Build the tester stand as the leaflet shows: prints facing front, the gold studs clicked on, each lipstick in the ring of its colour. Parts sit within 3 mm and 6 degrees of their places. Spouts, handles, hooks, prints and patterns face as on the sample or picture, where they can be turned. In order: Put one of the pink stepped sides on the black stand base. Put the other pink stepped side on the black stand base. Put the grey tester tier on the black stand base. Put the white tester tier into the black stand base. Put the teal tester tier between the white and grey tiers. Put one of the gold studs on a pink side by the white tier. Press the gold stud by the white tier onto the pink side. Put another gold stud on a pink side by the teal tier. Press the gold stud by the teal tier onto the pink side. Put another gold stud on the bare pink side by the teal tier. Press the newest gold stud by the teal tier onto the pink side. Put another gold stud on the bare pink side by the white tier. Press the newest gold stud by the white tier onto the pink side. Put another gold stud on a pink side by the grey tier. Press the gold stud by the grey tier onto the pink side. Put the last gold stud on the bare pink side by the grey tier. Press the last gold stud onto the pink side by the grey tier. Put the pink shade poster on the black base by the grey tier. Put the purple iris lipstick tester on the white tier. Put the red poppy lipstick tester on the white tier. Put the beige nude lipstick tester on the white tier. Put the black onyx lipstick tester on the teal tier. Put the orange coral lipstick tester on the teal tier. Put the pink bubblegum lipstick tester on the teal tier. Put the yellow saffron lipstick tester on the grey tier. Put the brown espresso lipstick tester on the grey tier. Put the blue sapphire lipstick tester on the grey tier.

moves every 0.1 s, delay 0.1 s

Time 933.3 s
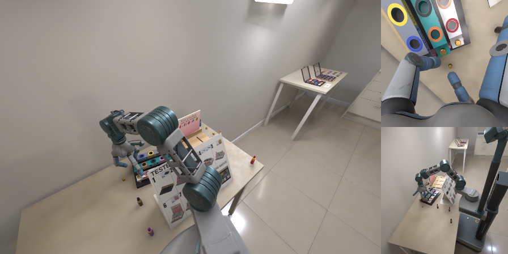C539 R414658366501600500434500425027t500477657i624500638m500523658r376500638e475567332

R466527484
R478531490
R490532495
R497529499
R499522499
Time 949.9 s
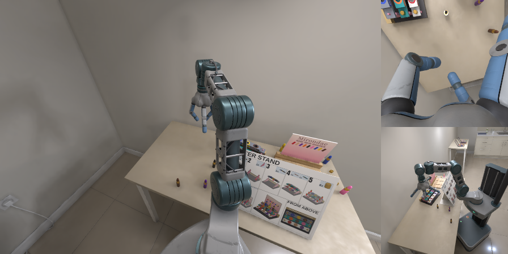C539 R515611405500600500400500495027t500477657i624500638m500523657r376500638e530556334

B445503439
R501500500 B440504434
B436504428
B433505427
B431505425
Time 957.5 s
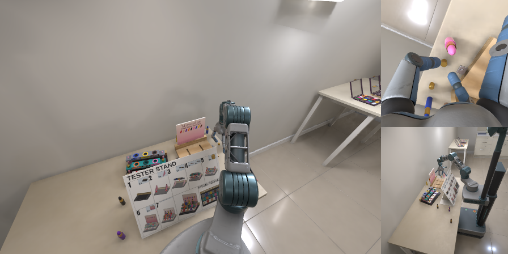C539 R553679431500600500400500493027t500477657i624500638m500523657r376500638e546583367

R499518501
R500513501
R500507500501500499500
hold
hold
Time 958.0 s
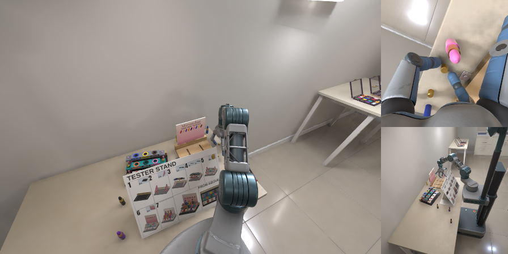C539 R552686431501600500400501493027t500477657i624500638m500523657r376500638e546586368

hold
hold
Rt500511500m500489500
Rt500502499m500496498r501500501
Rt500503500m500497500r500500501
Rt500505500m500496500
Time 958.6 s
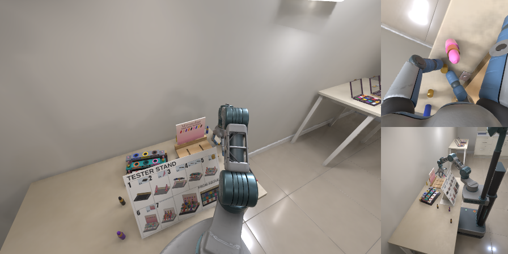C539 R552685431501600500400501493018t500481657i624500638m500518656r376500638e546586368

Rt500503501m500498501
Rt500504500m500496500
Rt500502498m500496498
Rt500507496i498500502m500490494r502500502
Rt500511494i494500505m500483491r506500505
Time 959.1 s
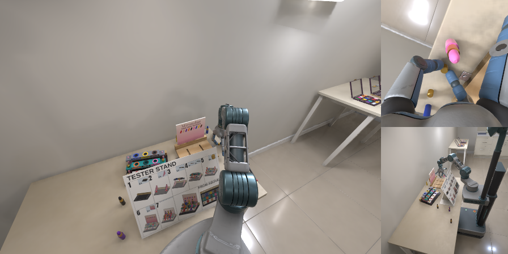C539 R552685431501600500400501493012t500485657i624500639m500516657r376500639e546586368

Rt500511494i493500506m500483490r507500506
Ri493500506m500484491r507500506
Ri493500505r507500505
Ri493500505r507500505
Ri493500505r507500505
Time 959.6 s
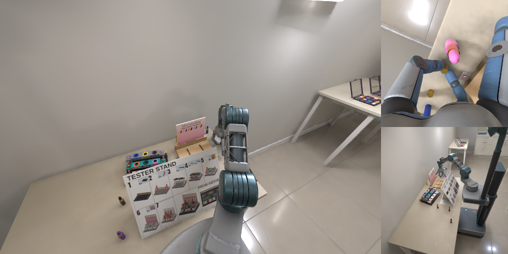C539 R552685431501600500400501493010t500486656i613500647m500515656r387500647e546586368

Rt500510495i493500505r507500505
R500498500i493500505r507500505
R500487500500501500500
R499473499500503500500i498500501r502500501
R493461494500506500500i502500499r498500499
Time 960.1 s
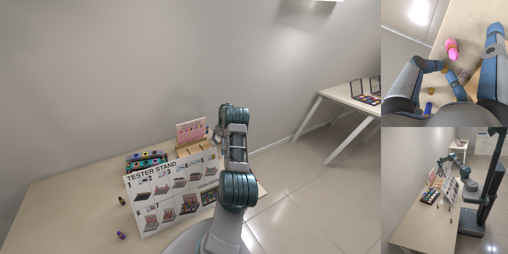C539 R552680431501600500400501494010t500486656i605500653m500515656r395500653e545583366

R486457486500508500500
R475463476500508500500i500500499r500500499
R467471468499509500500i501500499r499500499e488470470
R462476465499509501500
R463477464499509501500i496500502m500483491r504500502
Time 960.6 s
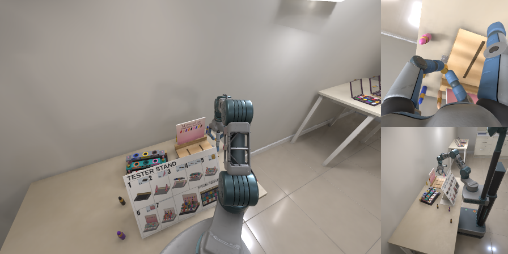C539 R539662419500600501400500510010t500486656i607500651m500515656r393500651e540567352

R463477464499509500500
R462476464499509500500
R462476464499509500500i495500503r505500502
R462477464499509500500
R462477464499509500500i496500502r505500502
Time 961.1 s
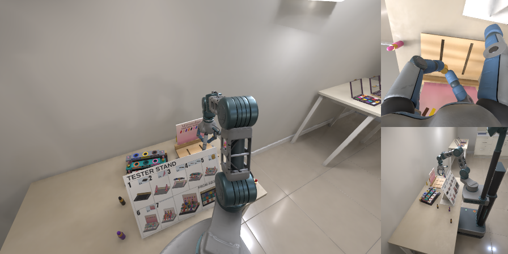C539 R522651402501600501403500524010t500486656i602500654m500515656r399500654e534558338

R462476464499509501500
R462476464499509501500i499500500
R461477464499509500500
R459479467499509500500i499500500
R455482470499510500500
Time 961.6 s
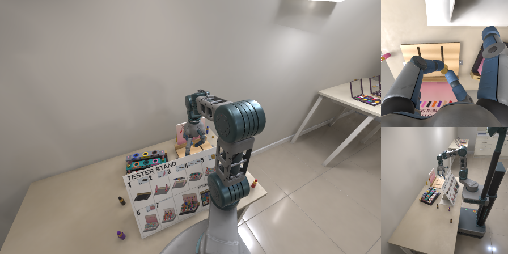C539 R500638382501600501409500542010t500486656i599500655m500515656r402500655e529553318

R450489478499510500500
R446496486499510500500
R444503496499509501500
R444508502499509501500
R444511505499509501500
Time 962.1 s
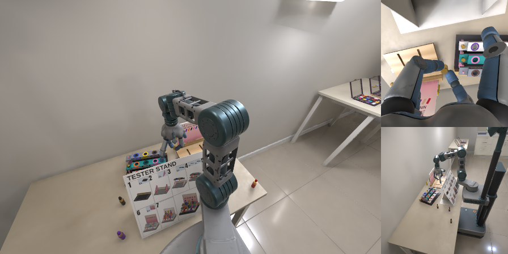C539 R472637375501600500418500557010t500486656i598500656m500515656r402500655e515553321

R444511506500509500500
R445511506501509500500
R445511505501509501500
R445511506500509501500
R445511506500509501500
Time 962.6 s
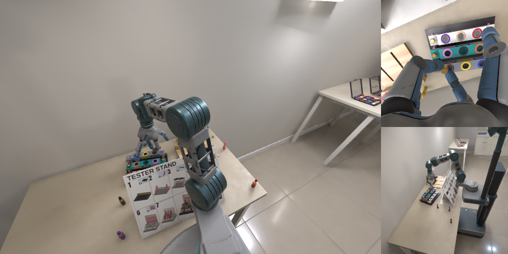C539 R443642378501600499429501570010t500486656i598500656m500515656r402500655e493558330

R445512506501509501500
R445511506501509501500
R445510506501509500500
R449511506501508500500
R462514504501506501500
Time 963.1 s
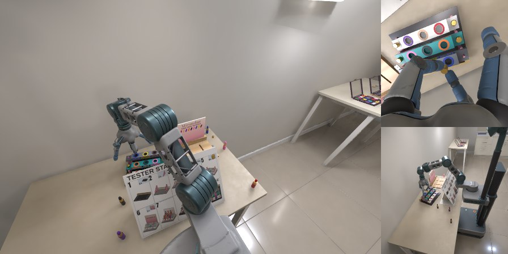C539 R418648381501600499440501580010t500486656i598500656m500515656r402500655e474566336

R478516503501504501500
R491514502
R497511501
hold
hold
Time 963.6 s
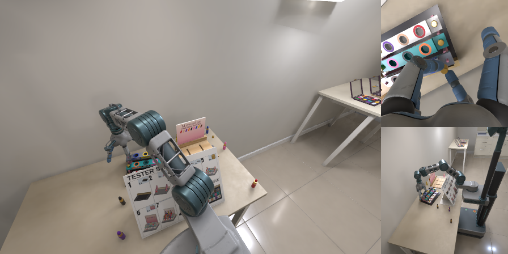C539 R409655382501600500444500583010t500486656i598500656m500515656r402500655e464573338

R501500500
hold
hold
R497505500
R495511500
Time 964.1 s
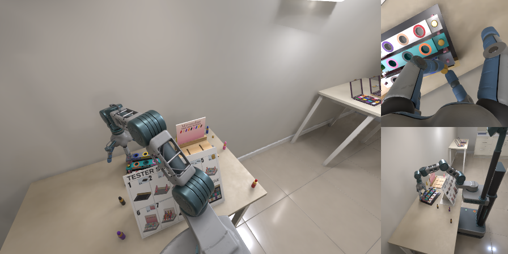C539 R409655382500600500444500583010t500486656i598500656m500515656r402500655e464574338

R494513499
R496511500
R498508500
R500506500
R500504500t500509496m500482490
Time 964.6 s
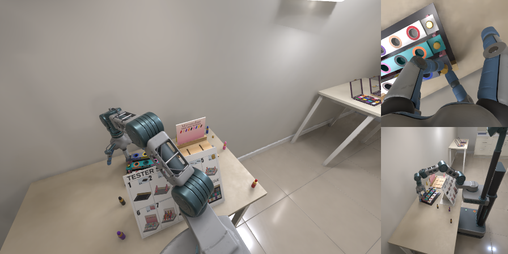C539 R407661381500600500444500583010t500486656i598500656m500515656r402500655e462576339

hold
hold
hold
Rt500508496m500488493
R500499500t500503499m500496498
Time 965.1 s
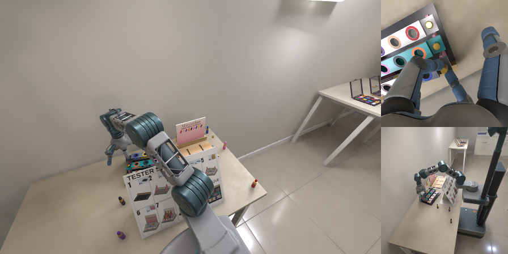C539 R407661382500600500444500583010t500485657i598500656m500514656r402500655e462576339

Rt500499500m500501500
R500497500t500497500m500503500
R500493500t500495500m500505500
R501490500t500494500i513500493m500506500r488500494
R501492500i518500489r485500491
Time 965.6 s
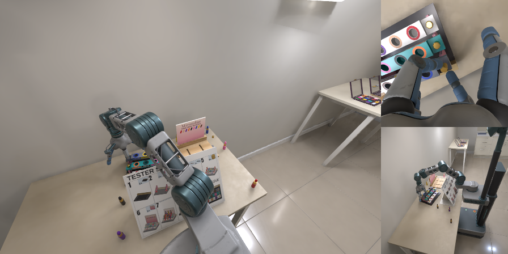C539 R407659382500600500444500583018t500481657i598500656m500518657r402500655e462576339

R500497500i518500489m500503501r481500489
Ri516500489r484500489
Ri511500492r488500491
Ri507500494r493500494
Rt500505500i504500496m500495500r495500496
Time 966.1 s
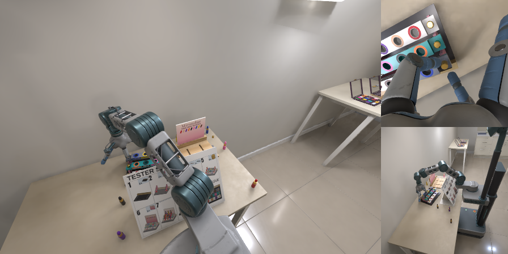C539 R407658382500600500444500583026t500477657i622500640m500523658r379500641e462575338

hold
Rt500505500m500495500
Rt500505500m500495500
Rt500505500m500495500
Rt500505500m500495500
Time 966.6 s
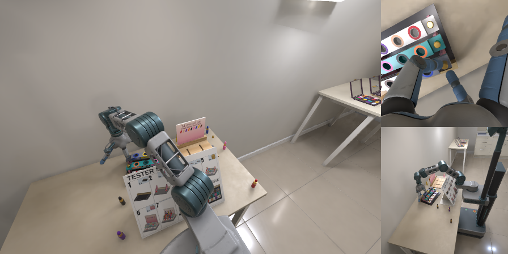C539 R407658382500600500444500583012t500485658i624500638m500516658r376500638e462575338

Rt500505500m500495500
Rt500505500m500495500
Rt500505500m500495500
Rt500505500m500495500
Rt500502499m500497498
